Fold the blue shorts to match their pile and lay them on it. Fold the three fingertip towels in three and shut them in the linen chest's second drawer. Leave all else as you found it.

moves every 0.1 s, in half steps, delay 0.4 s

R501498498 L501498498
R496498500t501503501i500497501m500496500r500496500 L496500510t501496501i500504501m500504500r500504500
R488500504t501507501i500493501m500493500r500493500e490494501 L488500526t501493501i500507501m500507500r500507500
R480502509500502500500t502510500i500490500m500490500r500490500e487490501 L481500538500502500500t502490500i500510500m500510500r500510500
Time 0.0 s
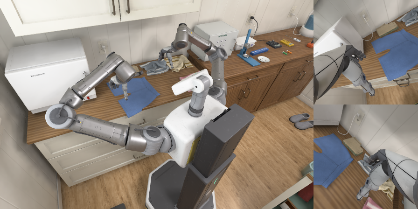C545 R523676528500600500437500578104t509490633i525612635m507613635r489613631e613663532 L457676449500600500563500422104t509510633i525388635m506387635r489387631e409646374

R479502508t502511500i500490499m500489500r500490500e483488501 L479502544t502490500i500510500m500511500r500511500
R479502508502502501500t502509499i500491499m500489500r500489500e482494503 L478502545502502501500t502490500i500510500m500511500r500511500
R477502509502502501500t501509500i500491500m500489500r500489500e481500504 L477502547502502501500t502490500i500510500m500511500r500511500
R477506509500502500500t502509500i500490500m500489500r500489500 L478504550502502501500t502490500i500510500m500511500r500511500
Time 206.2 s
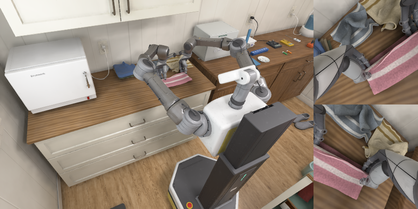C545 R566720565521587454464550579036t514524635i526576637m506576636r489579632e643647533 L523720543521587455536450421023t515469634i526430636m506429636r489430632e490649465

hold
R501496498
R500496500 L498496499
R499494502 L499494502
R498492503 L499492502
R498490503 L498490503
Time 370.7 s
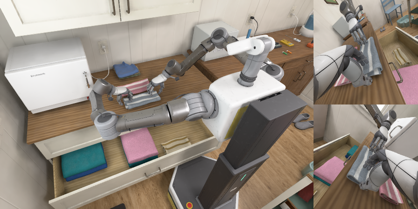C545 R506721498487599495409486462049t513518634i525583635m507584635r489584631e608628525 L456721475512599508421514441049t513482634i525417636m507417635r488416632e454665379

R504498500 L504498498
hold
hold
hold
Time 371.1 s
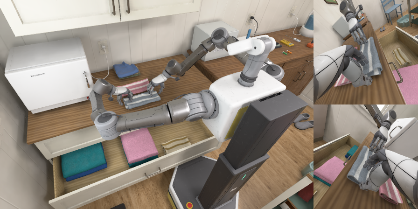C545 R507721498487599495409486462049t513518634i525583635m507584635r489584631e608628525 L456721475512599508421514441049t513482634i525417636m507417635r488416632e454665379

R503506499 L504506500
R503514499 L504514500
R503518499 L504516500
R504516500 L506516502
R506516499 L506516502
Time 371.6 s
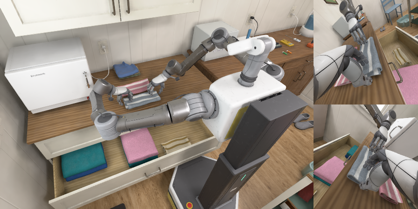C545 R507721498487599495409486462049t513518634i525583635m507584635r489584631e608628525 L456721475512599508421514441049t513482634i525417636m507417635r488416632e454665379

R506516499 L506514502
L504508500
R503508499
Lm500499500
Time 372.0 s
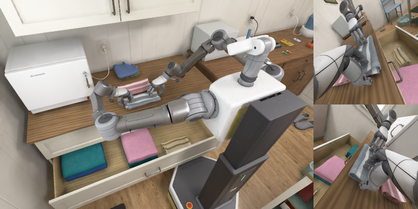C545 R507725498487599495409486462049t513518634i525583635m507584635r489584631e608632526 L457725475512599508421514441049t513482634i525417636m507417635r488416632e454668379

Rt500499501m500499501 Lt500499501
Rt500501501i500498500r500498500 Lt500498501i500502500m500501501r500502500
R501508498t501504500i500495500m500495500r500495500 L504508500501500498500t501495501i500505500m500504501r500505500
R499508497499500502500m500495500r500495500 L508508503t501495500i500505500m500505500r500505500
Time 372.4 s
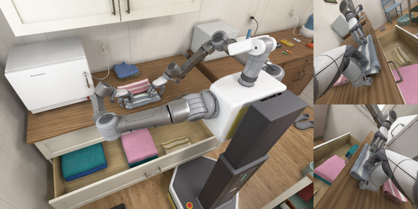C545 R507726498487599495409486462049t513519634i525584635m507584635r489584631e608633526 L457726475511599508421514441049t513482634i525417636m507417635r488416632e454668380

R497508498498500503500t501505500i500495500m500495500r500495500 L508508503i500505500m500506500r500506500
R497508498i500495500m500495500r500495500 L508510503502500497500t501493500i500506500m500506500r500506500
R497508498i500495500m500495500r500495500 L508508503t501494500i500506500m500505500r500506500
R495508497498500503500t501505500i500495500m500495500r500495500 L508508503502502497500t501494500i500506500m500506500r500506500
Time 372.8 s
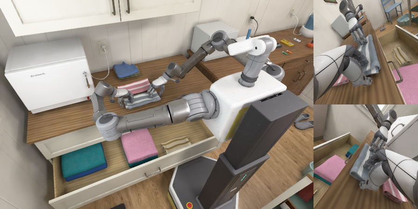C545 R507726498487599495409486462048t513519634i525583635m507583636r489582631e608633526 L457726476511599508421514441048t513483634i525418636m507418636r488418632e454668380

R495508497t501506500i500494500m500495500r500495500 L508508503t501493500i500506500m500506500r500506500
R497508498t501506500i500495500m500495500r500495500 L508508503i500507500m500506500r500506500
R497508498498500503500t501506500i500494500m500495500r500494500 L506508502502500497500t501493500i500507500m500506500r500506500
R495508497t501506500i500494500m500495500r500494500 L506508502t501493500i500507500m500506500r500506499
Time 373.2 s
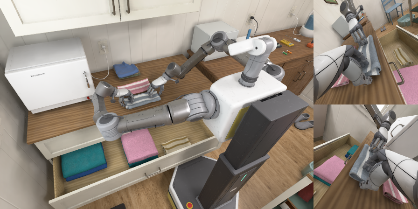C545 R506726498486599494409485462041t514520634i525577636m507577635r489575632e608634526 L459726476512599509421515441038t514479635i525425636m507425636r488426632e455669380

R497508498t501506500i500494500m500495500r500494500 L506508502501502498500t501493499i500508499m500506499r500506499
R497508498499500502500t501506500i500493500m500495500r500494500 L506508502t501492499i500508499m500506499r500506500
R498508496500500504500t501506500i499493500m500495500r500494500 L507508500501500498500t501492499i500508499m500506499r500505500
R498508496t501506500i499493499m500495500r500494499 L507508500i499503499r500505500
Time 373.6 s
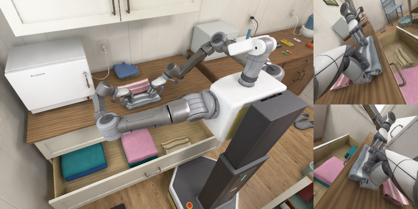C545 R505726497484599493409483462032t514524634i525571636m507572635r489569632e608636526 L460726477514598511421518442027t514474635i525431636m507431636r488433632e455670380

Rt501506500i500492499m500495500r500494499 Lt500498500i499503499m500501500r500505499
Rt501507500i500492499m500495500r500494499 Lt501493498i499506498m500502499
Rt501507499i500498499m500495500r500495500 Lt501488497i499509498m499503499
Rt501508499m500494500r500495500 Lt502485496i498511497m499504499
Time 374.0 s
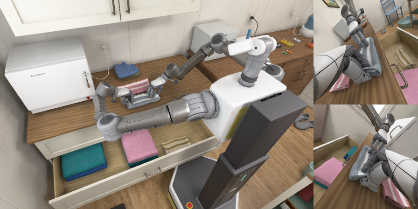C545 R503726497483598493409481462021t515529635i525566636m507567635r489563632e608637526 L461726478515598512421519442017t515469635i526437636m507435635r488438632e455670381

Rt501506498i499494498m500498499r500497500 Lt501486497r500503500
Rt501511497i499491498m499497498 Lt501489497m500504499
Rt502515495i498488497m499495497 Lt501489497r500504499
Rt502516495i498488496 Lt501489497i499510497m500505499
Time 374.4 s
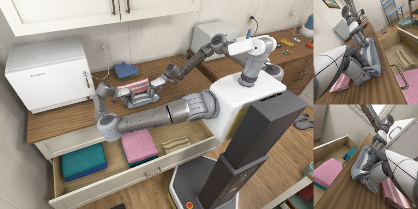C545 R503726496482598493410480462013t516533635i525562636m507563636r489558632e608638526 L461726478516598512421520442012t516466634i525439636m506436635r488441632e455671381

Rt502515495 Lt501489497
Rt501514496 Lt501489497
R504506500t501514496 L502508497t501488496i498511496m500505498
R504496500t501514496 L502496497497502501500t501488496
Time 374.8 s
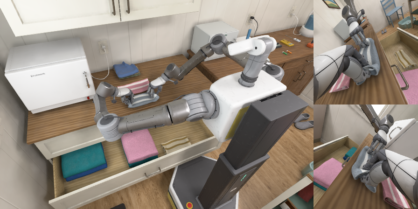C545 R503726496482598493410480462010t516536634i525561636m506563635r489557632e608638526 L461725478516598512421520442009t516463634i525439636m506437635r488442632e455671381

R506482502t501514496 L502484494t501488496
R506472502t501513496 L504472493500502500500t501489497m500505499
R507466500t501513496 L507464493500502500500t501489497
R512466493t501513496r500498499 L511464490499502502500t501489497
R516470489t501513496 L517468487t501489496r500502499e498490492
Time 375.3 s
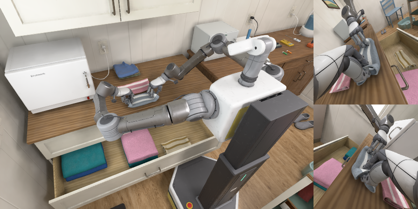C545 R503725496482598493409481462008t516537634i526560636m506562635r489557632e608638526 L461725478516598511420519443007t516462634i525441636m507438635r488442632e455670381

R522474483499500497500t501513496 L522472481499500502500t501489497m499505498
R526476478t501513496 L527476477t501489497
R528482475501500498500t501513496 L527480477499500502500t501489497
R528486478t501513496 L526486478t501488496
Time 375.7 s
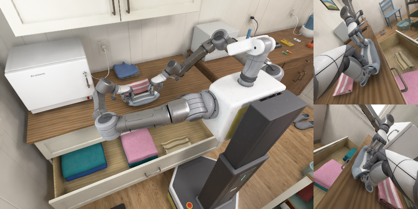C545 R505717495482598493409481462008t516538634i526560636m506562635r489556632e610630526 L464717476515598511419519444006t517462634i525441636m507438636r488445631e454666378

R519492486t501513496 L516492486t501488496i498510496
Rt501513496 L506496494t501488496
R503500499t501513496 Lt501489497
Rt501513496 Lt501489497i499510497
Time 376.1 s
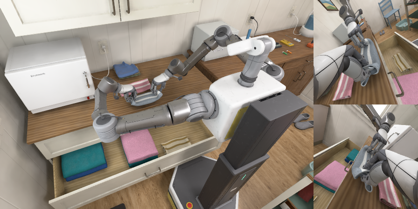C545 R510713491484598493409482462008t516538634i526560636m506562635r489555632e613624527 L469713472514598510419517444006t517462634i525441636m506438636r488445631e454661372

Rt501513496 Lt501489497
Rt501513496 Lt501488496m500506498
Rt501513496 Lt501488496i498511496
R508498495t501513496 L506498494t501488496
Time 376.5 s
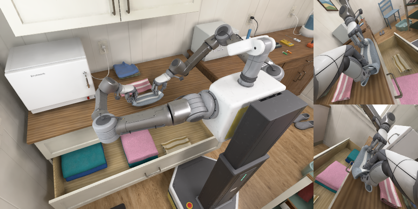C545 R510713490484598493409482462008t516538634i526560636m506562635r489555632e613624527 L469713471515598510419518444006t517462634i525441636m506438636r488445631e454661372

R521498485t501513496 L520498484t501487496
R533496474t501513496 L532496473t501487496
R539494468501502498500t501513496 L539494468499502502500t501487496
R542496468t501513496 L540496466t501487496
R542498468t501513496 L541496465t501487496
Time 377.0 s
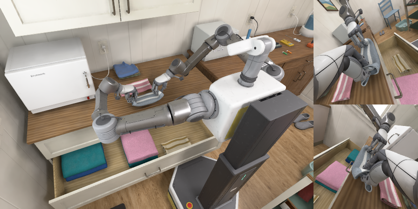C545 R511713489484598493409483462008t516538634i526560636m506562635r489555632e614624528 L470713470515598510419518444005t517462634i526442636m506439636r488446631e454660370

R540500466t501513496 L541498465499502502500t501487496
R544500464499502497500t501513496 L543498463t501487496
R545502462t501513496e503488499 L544502461t501487496
R546512461502500497500t501513496e502498501 L547512459497500501500t501487496
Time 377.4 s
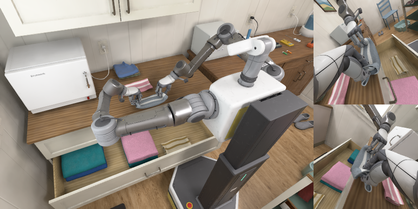C545 R520713483484599494409483463008t516538634i526560636m506562635r489555632e618622529 L478713464514599510419517444005t517462634i526442636m506439636r488446631e455655363

R545522460t501513496e501516503 L546522458t501487496
R541532465t501513496e500526504 L541530465499500502500t501487496
R536540473499500497500t501513496e497530505 L535538470t501487496
R531548482500500496500t501513496e496546502 L530548479499500502500t501487496
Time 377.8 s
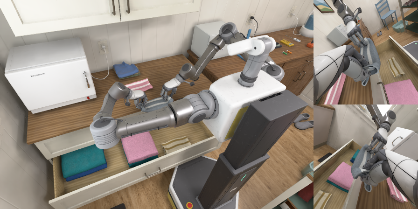C545 R528713476485599494408484464008t516538634i526560636m506562635r489555632e620621530 L486713457513599509418516445005t517462634i526442636m506439636r488446631e456651358

R526556486502500497500t501513496e497550505 L525556483498500503500t501487496
R525564487502500497500t501513496e496560502 L523564486t501487496
R523568491t501513496e498566503 L523568491498502503500t501487496
R520572494500500496500t501513496 L521570492t501487496
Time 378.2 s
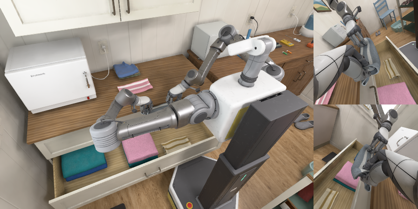C545 R536720468487599495408486464008t516538634i526560636m506562635r489555632e620627531 L495720449512599508418514445005t517462634i526442636m506439636r488446631e458649354

R521570497t501513496 L520568494498500503500t501487496
R522572495t501513496 L520570494t501487496
R522568500501500498500t501513496 L521568497498500503500t501487496
R522568502502500497500t501513496 L522568500t501487496
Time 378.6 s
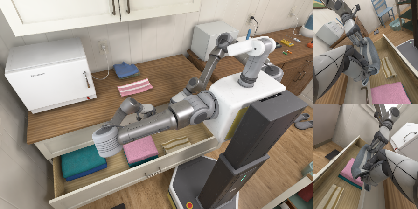C545 R541736465489599496408488464008t516537634i526560636m506562635r489555632e620643531 L500736447510599506417512445005t517462634i526442636m506439636r488446631e459661354

R524570503t501513496 L522568502500500504500t501487496
R525570506502500497500t501513496e517558492 L522570502t501487496
R523570508t501513496e515552491 L523568505498500503500t501487496
R523570508t501513496 L523568505t501487496
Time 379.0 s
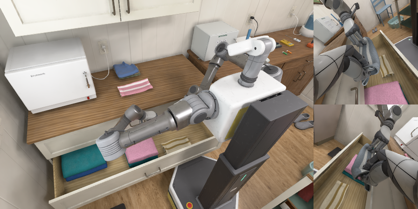C545 R546751465491600496407490464008t516537634i526560636m506562635r489555632e623658531 L505751446509600505417510445005t517462634i526442636m506439636r488446631e461673356

R525570509501500498500t501513496 L525568506498500503500t501487496
R527568510502500497500t501513496 L526566507t501487496e524558518
R529566511t501513496 L525564509t501487496
R529564511502500497500t501513496 L526564507500500504500t501487496
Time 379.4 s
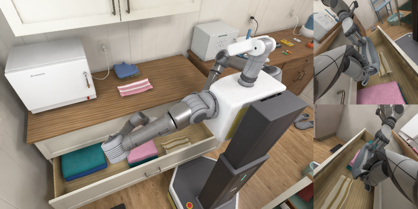C545 R550767466493600497407492463008t516537634i526560636m506562635r489555632e628671529 L509767447507600504417508445005t517462634i526442636m506439636r488446631e464684360

R530562512t501513496 L528560508t501487496
R534560514502500497500t501513496 L531558510498500503500t501487496m500506497
R539558518t501513496 L536556514498500503500t501487496
R540554519502500497500t501513496 L537552516497500505500t501487496
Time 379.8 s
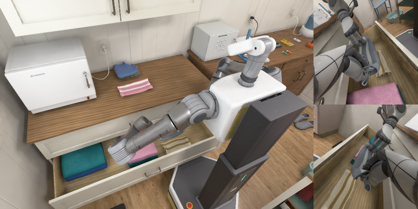C545 R556782467494600497407494463008t516537634i526560636m506562635r489555632e635683526 L515782449506600503417507444005t517462634i526442636m506439636r488446630e470696364

R542554520502500497500t501513496e532530487 L540552516t501487496
R539552520502500497500t501513496e531528484 L537550516500500504500t501487496
R535550520502500497500t501513496 L531548515500500504500t501487496
R530550517502500497500t501513496 L527550510498500503500t501487496
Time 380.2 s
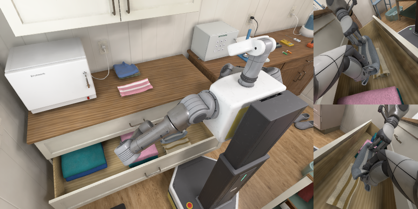C545 R562793470496600498407496463008t516537634i526560636m506562635r489555632e641691523 L521793451504600502417505444005t517462634i526442636m507439636r488446630e474703368

R526552512502500497500t501513496 L521550508498500503500t501487496
R518550509502500497500t501513496 L513548506500500504500t501487496
R512550508502500497500t501513496 L510548504498500506500t501487496
R510550506502500497500t501513496 L506550502t501487496
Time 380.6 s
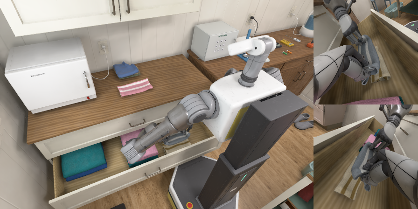C545 R570806474499600499407498463008t516537634i526560636m506562635r489555632e650700518 L530806455502600501417502444005t517462634i526442636m507439636r488446630e481713376

R508548505503502495500t501513496 L504548500498500503500t501487496
R506546506t501513496 L503546499498500503500t501487496
R504542505502500497500t501513496 L500542500500500504500t501487496
R505534503t501513496 L498532499t501487496
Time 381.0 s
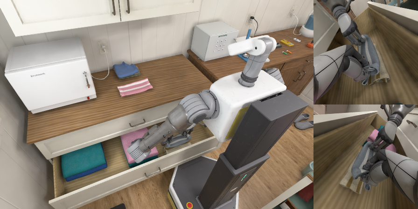C545 R573816475500600500407500463008t516537634i526560636m506562635r489555632e652706513 L532816456500600500417500444005t517462634i526442636m507439636r488446630e486718379

R504526505t501513496 L497524498t501487496
R504522505t501513496 L497522498499500502500t501487496
R504522505t501513496 L497522498t501487496
R505522503t501513496 L497522498t501487496
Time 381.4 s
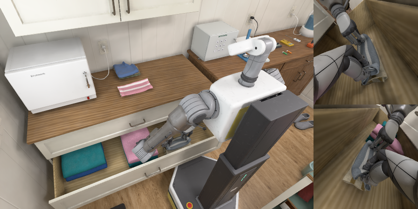C545 R574827475503600501407503463008t516537634i526560636m506562635r489555632e651714505 L534827457498600498417498444005t517461634i526442636m507439636r488446630e493724383

R504520505t501513496 L497520498t501487496m499507498
Rt501513496 L497512498t501487496
R504504505t501514496 Lt501487496
Rt501514496 Lt501487496
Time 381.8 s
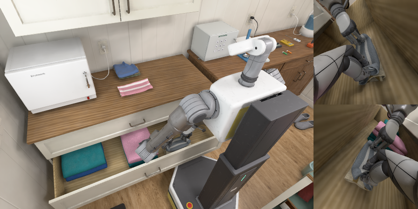C545 R574832475503600501407503463008t516537634i526560636m506562635r489555632e652718500 L533832457498600498417497444005t517461634i526442636m507439636r488446630e497726384

Rt501514496 Lt501487495i497511496
R506502506t501512496i498491497 Lt501488496i497510497m500506498r500498501
R507500507t500503498i499500499m500503500r500508501 L493500496t500497498i499500499m500497499r500490502
R509498508t498490499i499514500m500514500r500522501 L490498496t498511500i500484500m500487499r500478502
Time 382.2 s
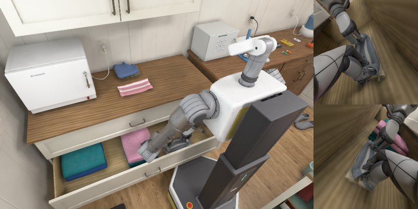C545 R574833475503600501407503463007t516538635i526560636m506562635r489555632e652720499 L534834457498600498417497444004t517461634i526442636m506439636r488446630e498727384

R509498508t497482500i499517500m500517500r500526501 L490498496t497519500i500480500m500483499r500474501
R507498504t497481500i499520499m500517500r500520499 L492496497t497520500i499478498m500484499r501480499
R505496503t498489500i500517499m500513500r500514498 L495496497t498513500i498482498m500484500r500489499
R505496503i500513499m500509500r500509498 Lt499504500i498487498m500488500
R503496502i500508499 L498496496i498492499m500491500r500499500
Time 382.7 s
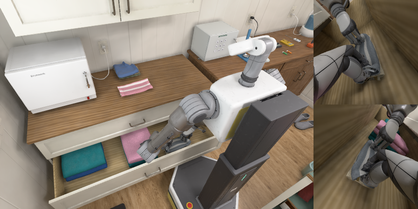C545 R575833476503600501407503463026t515530634i525571636m506574635r489573633e653719500 L532833456498600498417497444024t515469634i526431636m506429635r488427632e497727384

R503498502i500503499r500499500 L497496498
R506498502r500496501 L497498498i501500500m500498500
R506496502i500498500m501499500 L497496498i501505501m500501501
R506496502i500495501 L495496497i501506501m500502501
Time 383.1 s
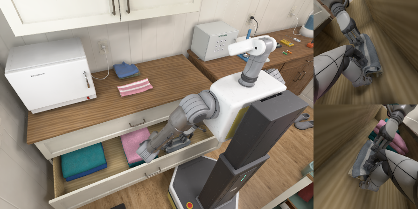C545 R576833476503600501407504463052t513519634i525587635m506586635r489587630e654719500 L531833456498600498417497444052t513482634i524413634m507414635r488417631e497726383

R506496502i500494501m500497500 L495496497i501505501m500505501
R504494500m500496500 L499494497m500505500
R502490501 L501490498
R500488500m500498500 L500486500i500501500
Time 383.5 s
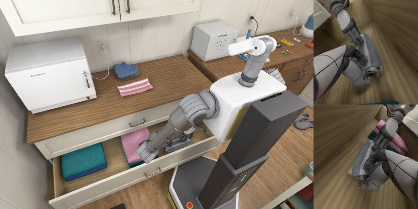C545 R577832477503600501407504463052t513519634i525587634m507586635r489584631e655718501 L530832456498600498417497444052t513481634i524415635m507412635r489417631e496726383

R501484498 L500482500m500501500
R501478498 L503478499
R500470500 L501472498
R502464501 L500464500
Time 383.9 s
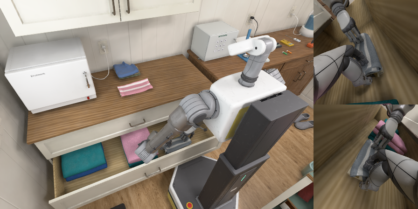C545 R578831477503600501407504463048t513519634i525583635m507583635r489583631e655717502 L530831455497600498417497444048t513481634i525417635m507417635r489417631e495725382

R500460500 L500460500
R501460498 L500460500
R503466499 L503464499
R501482498 L503478499
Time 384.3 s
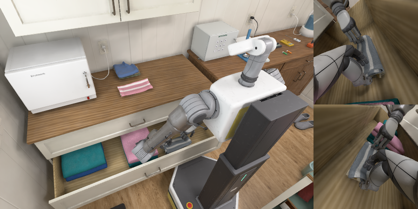C545 R578825477503600501407504463048t513519634i525583635m507582635r489583631e655713507 L530826455497600498417497444048t513481634i525418635m507417635r489417631e491722381

R500494500
hold
hold
R494480494499500502500t500499500i500501500m500501500r500501500 L495480497t500501500i500499500m500499500r500499500
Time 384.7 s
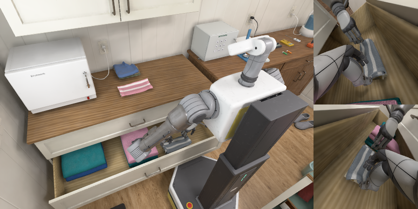C545 R578818477503600501407504463048t513519634i525583635m507582635r489583631e654705514 L530818455497600498417497444048t513481634i525418635m507418635r489417631e485717380

R487460491e482472524 L487460491501502498500
R483450489501500503500e477464528 L483452489502502497500
R481450488500502504500e479464525 L483450489502502497500
R483446489498502503500e480464523 L480446490502502497500
R480444490498500503500 L480444490
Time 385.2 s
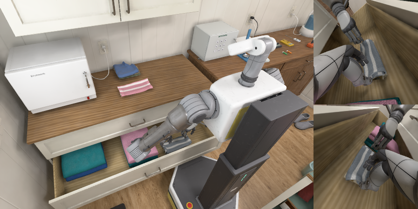C545 R577815476503600501407503463049t513518634i525583635m507583635r489584631e652702516 L529815455498600498417497444048t513481634i525417635m507417635r489417631e482715378

R480442490498500503500 L479442489502502497500
R480442490498500503500 L479440489
R479438489498500503500 L479440489502502497500
R478436490500502504500 L477438488502502497500
